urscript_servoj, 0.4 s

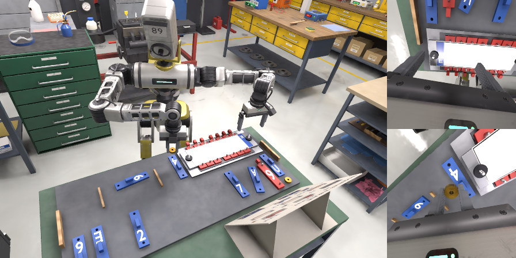R joints 88 8 -83 93 -91 97 -96, 394 36 109, 0 0 -100, -1 100 0, 28. L joints 140 89 -120 118 101 -107 44, 319 398 184, 0 0 -100, 24 -97 0, 110. Torso joints 387. Base. Camera 1161 13 860, -77 11 -63, 8 99 7
servoj([1.5439, 0.1468, -1.4538, 1.6281, -1.5952, 1.6879, -1.6695]) # right
rq_move(190) # right
servoj([2.4446, 1.5478, -2.0898, 2.0515, 1.7594, -1.8752, 0.7747]) # left
rq_move(0) # left
set_torso([0.387])
set_base([0.000, 0.000, 0.0000])

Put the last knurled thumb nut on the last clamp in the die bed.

servoj([1.5518, -0.0064, -1.4750, 1.4967, -1.6007, 1.6669, -2.4179]) # right
rq_move(255) # right
set_base([0.000, 0.000, 0.0002])
